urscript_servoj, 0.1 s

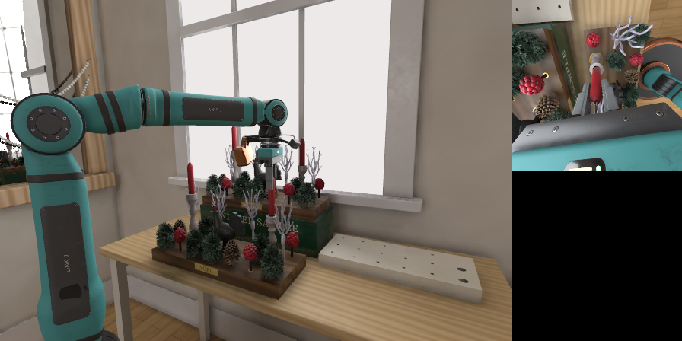R joints 22 -6 98 0 88 -127, 556 -200 268, 0 0 -100, -97 -26 0, 20. Camera -162 -694 445, 78 60 -15, 61 -79 -2
servoj([0.3847, -0.1045, 1.7080, 0.0003, 1.5381, -2.2175])
rq_move(210)

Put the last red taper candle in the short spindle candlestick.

servoj([0.3844, -0.1042, 1.7128, 0.0003, 1.5332, -2.2172])
rq_move(232)
